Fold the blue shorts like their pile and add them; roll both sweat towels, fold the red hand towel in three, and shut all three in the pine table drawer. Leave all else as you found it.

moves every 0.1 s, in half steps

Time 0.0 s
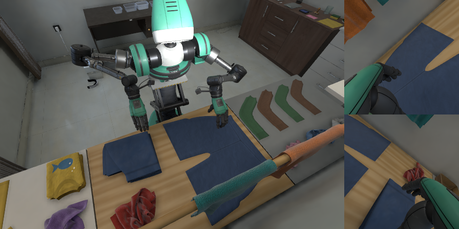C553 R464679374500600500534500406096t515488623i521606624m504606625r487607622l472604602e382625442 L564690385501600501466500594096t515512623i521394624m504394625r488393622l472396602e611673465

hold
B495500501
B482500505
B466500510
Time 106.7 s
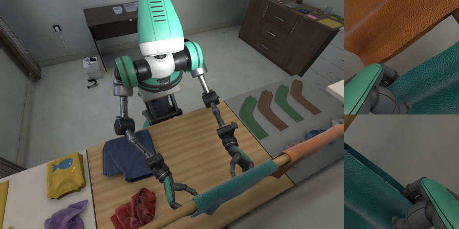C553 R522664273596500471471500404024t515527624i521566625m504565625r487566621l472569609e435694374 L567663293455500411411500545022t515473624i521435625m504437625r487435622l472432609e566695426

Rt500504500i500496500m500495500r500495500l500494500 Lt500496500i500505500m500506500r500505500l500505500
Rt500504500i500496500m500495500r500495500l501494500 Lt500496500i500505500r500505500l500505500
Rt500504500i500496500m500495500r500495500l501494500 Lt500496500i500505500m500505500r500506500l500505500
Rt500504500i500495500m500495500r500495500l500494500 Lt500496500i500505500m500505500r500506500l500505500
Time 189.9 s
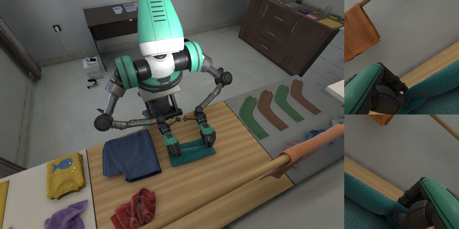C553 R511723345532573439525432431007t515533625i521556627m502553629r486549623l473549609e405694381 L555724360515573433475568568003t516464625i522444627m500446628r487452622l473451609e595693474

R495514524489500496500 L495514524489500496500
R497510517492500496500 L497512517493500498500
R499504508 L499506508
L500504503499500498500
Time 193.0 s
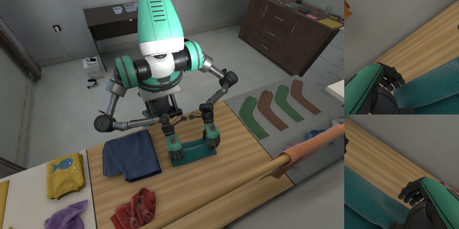C553 R512719343513599489534486407048t515515624i521578625m504579625r488579622l472580609e411687374 L556720359497599484466514593049t515485624i521421625m504422626r488421622l472419609e599684461

R510498473534500512500 L510498473534500512500
R511502472534500512500 L509502471534500512500
R510508470534500512500 L510508470534500512500
R509514471532500513500 L510514470532500513500
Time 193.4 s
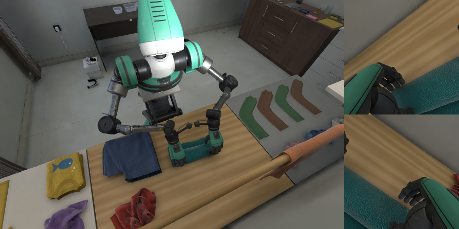C553 R514720338504599515534513407048t515515624i521578625m504579625r488579622l472580609e419684369 L558721354488599509465487593049t515485624i521421625m504422626r488421622l472419609e596683449

R510520470532500513500 L510520470532500513500
R510524473530500510500 L511524472531500512500
R507516482519500506500 L507516482519500506500
hold
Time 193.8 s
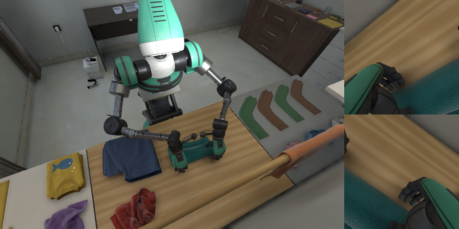C553 R515724334498595532533531411048t515515624i521578625m504579625r488579622l472580609e427683368 L559725350481595527467468589049t515485624i521421625m504422626r488421622l472419609e590682439

hold
hold
hold
hold
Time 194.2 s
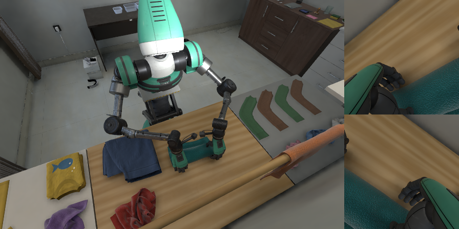C553 R515724334498595532533531411048t515515624i521578625m504579625r488579622l472580609e427683368 L559725350482595526467469589049t515485624i521421625m504422626r488421622l472419609e590682439

R500502500
hold
hold
hold
R498508501503502500500t500499500i500501500m500501500r500501500l500501500 L500508497501504502500t500501500m500499500r500499500l500499500
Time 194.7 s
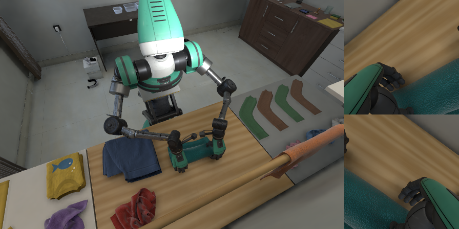C553 R515724335498595532533531411048t515515624i521578625m504579625r488579622l472580609e427683368 L559725350482595526467469589049t515485624i521421625m504422626r488421622l472419609e590682439

R500518503504506502500 L502518496504506502500
R500522503504508502500l500501500 L502522496506506501500
R498520504504506502500 L502520496504506502500
R497512502503504500500 L502512496
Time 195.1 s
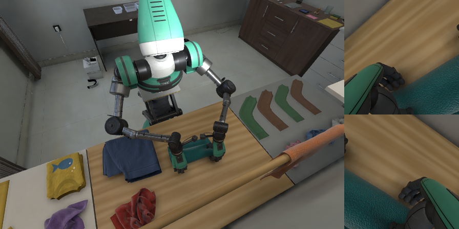C553 R515728335498594535528534410050t515514624i521579625m504579625r488579621l472581609e428685368 L559729349482594530471466590050t515486624i521421625m504421626r488420622l472418609e589683438

L500504500500502500500
L500500500
Lt500499500
Rt500503500i500497500m500497500r500497500l500497500 L500500500t500496500i500503500m500503500r500503500l500504500
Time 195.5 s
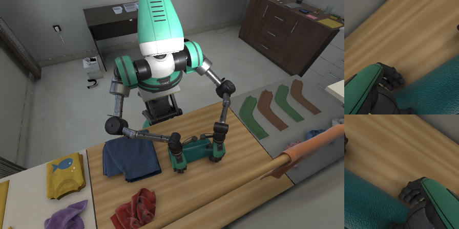C553 R515729335498594535528534410050t515514624i521579625m504579625r488579622l472581609e428685368 L560729349482594530472466590051t515487624i521421625m504421626r488420622l472418609e589683437

R500500500t500505500i500495500m500495500r500495500l500495500 Lt500494500i500505500m500505500r500505500l500506500
Rl500495500 Li500505500m500505500r500505500l500506500
Rt499504500i500495500m500495500r500495500l500495500 Lt500495500i500505500m500505500r500505500l500506500
Rt499504500i500496500m500495500r500495500l500495500 Lt500495500i500505500m500505500r500505500l500506500
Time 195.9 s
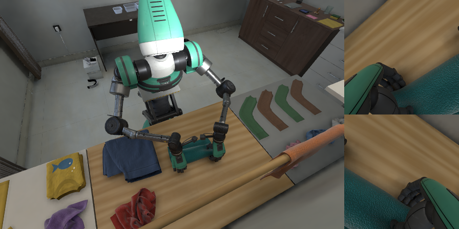C553 R515729335498594535528534410039t515519624i521573625m504573625r488573622l472575609e428685368 L559729349482594530472466590040t515483625i521427625m504427626r488426622l472426609e589683437

Ri500496500m500495500r500495500l500495500 Li500505500m500505500r500505500l500506500
Rt500504500i500496500m500495500r500495500l500495500 Lt500495500i500505500m500506500r500505500l500505500
Rt500504500i500496500m500495500r500495500l500495500 Lt500494500i500505500m499506500r500505500l500505500
Rt500504500i500496500m500495500r500495500l500495500 Lt499494500i500505500m499506500r500505500l500505500
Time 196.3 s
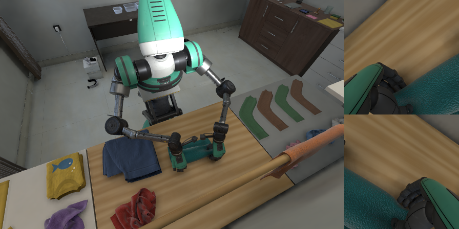C553 R515729335498594535528534410030t515522624i521568625m504567625r488567622l472569609e428685368 L560729349482594530472466590031t516479625i521434626m504434626r488433622l472433609e589683437

Rt500504500i500496500m500495500r500495500l500495500 Lt499493500i500505500m500506500r500505500l500505500
Rt500504500i500496500m500495500r500495500l501495500 Lt500492499i500505500m500506500r500505500l500505500
Rt500505500i500495500m500495500r500495500l501495500 Lt500491499i500506500m500506499r500505500l500505500
Rt499505500i500495500m500495500r500495500l500495500 Lt500491499i500506500m500507499r500505500l500505500
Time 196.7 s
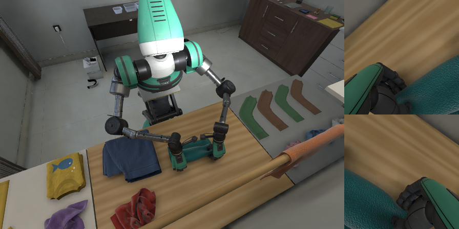C553 R515728335498594535528534410021t516526624i521563625m504561625r488561622l473563609e428685368 L560729349482594530472466590021t515475625i521439626m504439626r488439622l472439609e589683437

Rt499505500i500495500m500495500r500495500l500495500 Lt500492499i500506499m500507499r500505500l501505500
Rt499506500i500495500m500495500r500495500l500495500 L500502500t500497499i500507499r500505500l501505500
Rt500506500i500495500m500495500r500495500l500495500 Lm500506499r500505500l500505500
Rt500507500i500495500m500495500r500495500l500495500 Li500505500m500506499r500505500l500505500
